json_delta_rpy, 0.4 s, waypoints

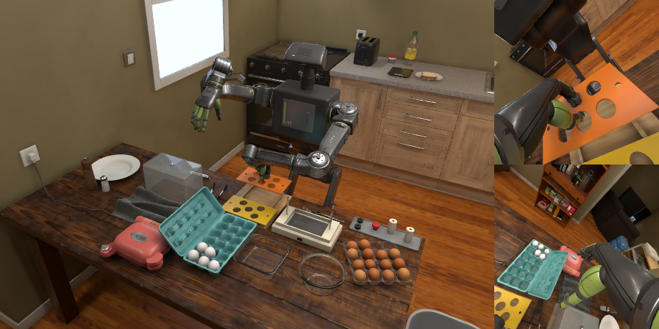R 580 -158 1260, 0 0 -100, 100 0 0, 96, tips 15 -12 123, 21 106 124, 4 106 125, -13 107 122, -28 104 102. L 302 -66 879, -4 0 -100, 100 2 -4, 13, tips 15 -34 124, 23 -62 125, 6 -63 125, -10 -42 57, -22 -42 51. Base. Camera 1690 672 1910, -73 -44 -52, -52 86 1

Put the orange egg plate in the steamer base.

{"right": {"position": {"x": 0.0, "y": -0.4, "z": -0.2}, "rotation": {"roll": -0.1, "pitch": -0.1, "yaw": 0.0}}, "left": {"position": {"x": 5.7, "y": 12.3, "z": 72.7}, "rotation": {"roll": 0.0, "pitch": 0.0, "yaw": 7.5}, "grip": 0.00, "thumb": {"thumb_x": 1.3, "thumb_y": -17.9, "thumb_z": -6.1}, "index": {"index_x": -0.8, "index_y": 8.3, "index_z": -2.6}, "middle": {"middle_x": -0.6, "middle_y": 8.3, "middle_z": -3.4}, "ring": {"ring_x": -0.3, "ring_y": -0.2, "ring_z": -0.1}, "little": {"little_x": 0.4, "little_y": -0.1, "little_z": -0.2}}}
